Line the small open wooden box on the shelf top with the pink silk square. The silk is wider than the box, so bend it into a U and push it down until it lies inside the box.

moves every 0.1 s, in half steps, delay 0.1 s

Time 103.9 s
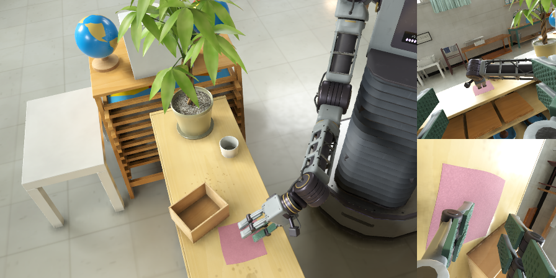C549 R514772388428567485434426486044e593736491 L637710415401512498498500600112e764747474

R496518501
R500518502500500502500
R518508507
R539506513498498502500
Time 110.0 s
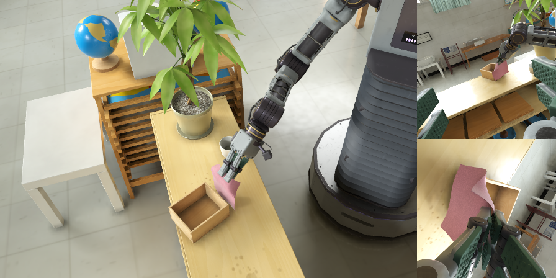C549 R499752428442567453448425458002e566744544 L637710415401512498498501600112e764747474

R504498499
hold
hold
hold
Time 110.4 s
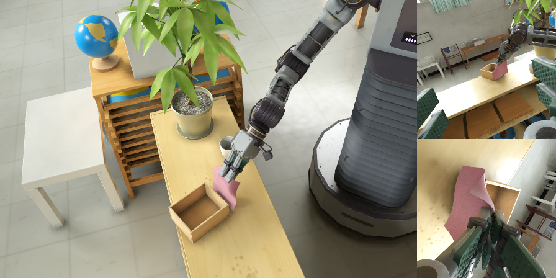C549 R499752427442567453448425458002e566745544 L637710416401512498498501600112e764747474

hold
hold
hold
hold
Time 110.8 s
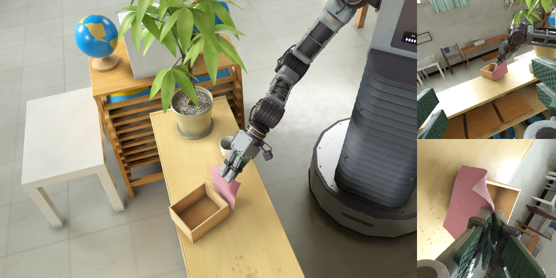C549 R499752427442567453448425458002e566744544 L637710416401512498498501600112e764747474

hold
hold
hold
hold
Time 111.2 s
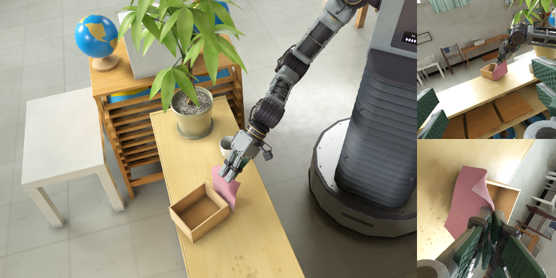C549 R499752427442567453448425458002e566744544 L637710416401512498498501600112e764747474

hold
hold
R487504488504500497500
R471512475505500495500
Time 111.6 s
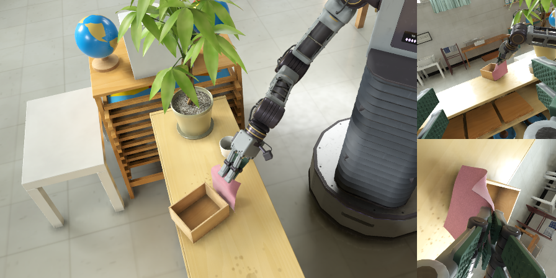C549 R499752427442567453448426458002e566744544 L637710416401512498498501600112e764747474

R461518467507500493500
R459520465506500491500
R459518465506500491500
R456518464505500493500
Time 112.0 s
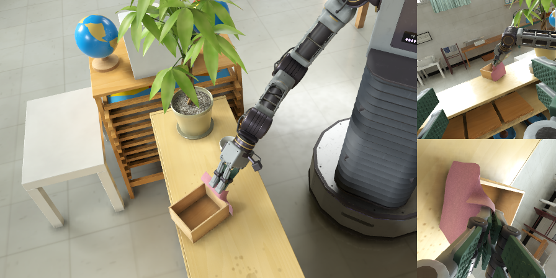C549 R490757420446573457444431454002e562741535 L637710415401512498498501600112e764747474

R459520465505500493500
R463524469507500493500
R468526474507500493500
R471530477507500493500
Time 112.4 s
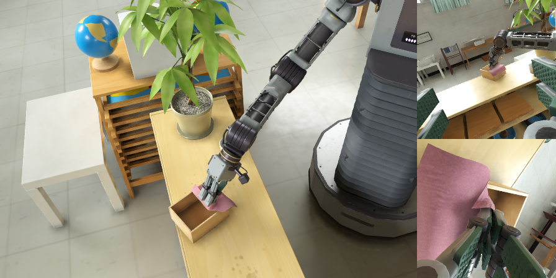C549 R482762412451578461440437451002e558736523 L637710416401512498498501600112e764747474

R476534482505500493500
R481536485505500493500
R483536487505500495500
R483532487505500495500
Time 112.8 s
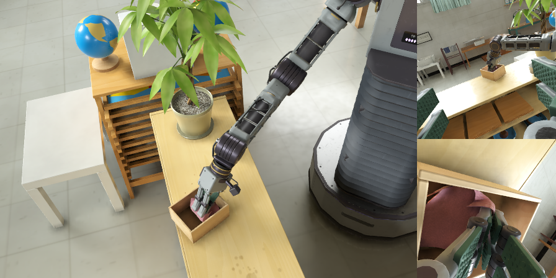C549 R476770408455582464436442449002e557730515 L637710416401512498498501600112e764747475

R486530489505500495500
R488524492503500495500
R495510497502500498500
hold
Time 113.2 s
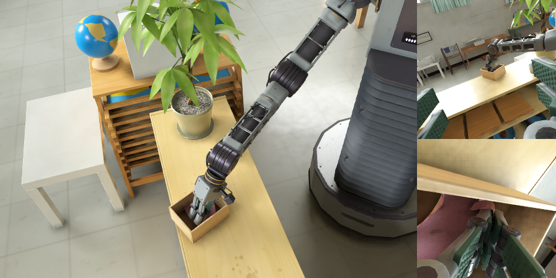C549 R473777405458585467434447447002e556725508 L637710415401512498498501600112e764747475

R502496502
hold
hold
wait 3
R500496502500500500511
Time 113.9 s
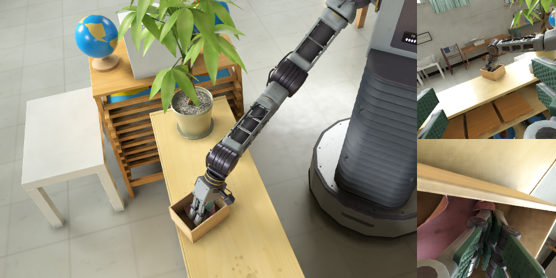C549 R473777405458585467434447447002e556725507 L637710416401512498498501600112e764747475

hold
hold
hold
R500494500
R493488493
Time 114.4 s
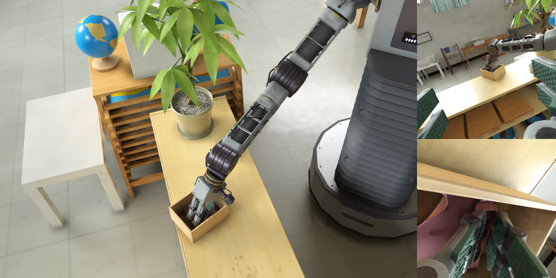C549 R473777405458585467434447447013e556725507 L637710416401512498498501600112e764747475

R486480489
R485478487
R487476488
R495466493
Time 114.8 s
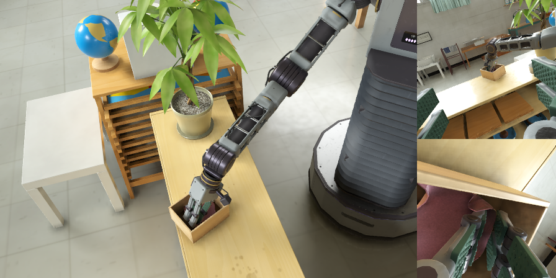C549 R470775403458585467434447447013e555721504 L637710415401512498498501600112e764747475

R500452500500500500503
R510440510
R522434518498500502518
R532444526495500505500
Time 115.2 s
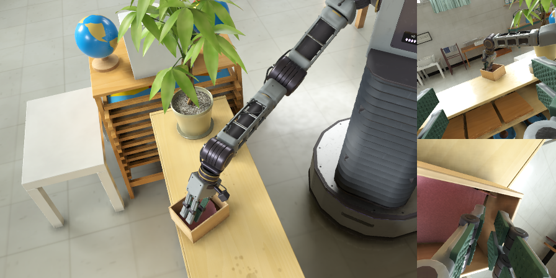C549 R470766403459585467434447447016e553720504 L637710415401512498498501600112e764747475

R541456533493500507500
R546468538494500509520
R551468541492500512500e520550561
R556468544490500512530
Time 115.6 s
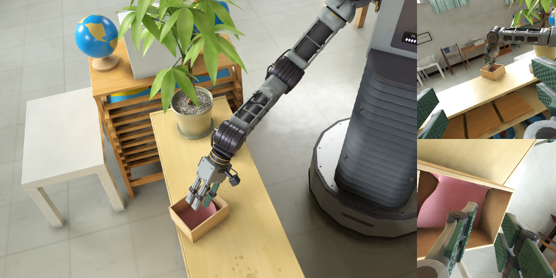C549 R478756409454581463437441449041e555729516 L637710416401512498498501600112e764747475

R556466548488500513500
R558466548488500513518
R549472539492500510500
R534480528493500507500
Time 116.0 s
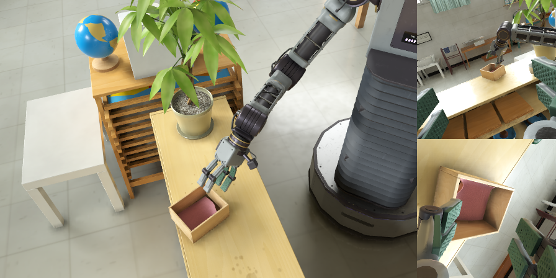C549 R490749419447573457443431454078e559739532 L637710416401512498498501600112e764747474

R519488515497500505500
hold
hold
hold
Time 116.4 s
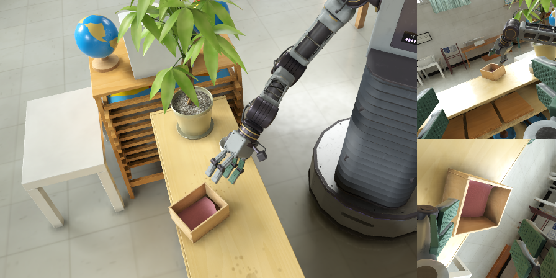C549 R495747423444569455446428456079e561741537 L637710416401512498498501600112e764747474

hold
hold
hold
hold
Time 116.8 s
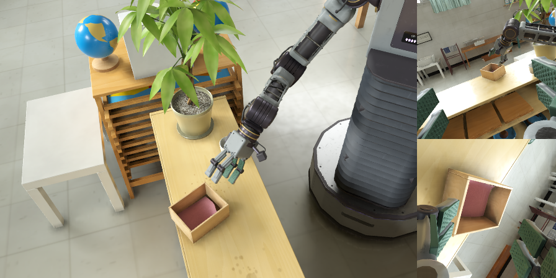C549 R495747423444570455446428456080e561741537 L637710416401512498498501600112e764747474

hold
hold
hold
hold
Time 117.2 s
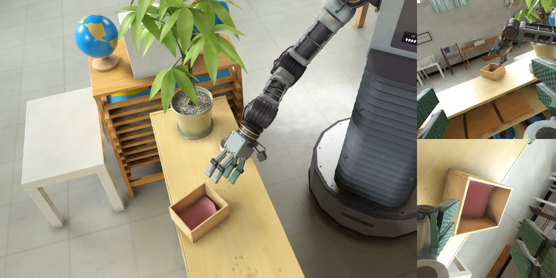C549 R495747423444570455446428456079e561741537 L637710416401512498498501600112e764747474

done
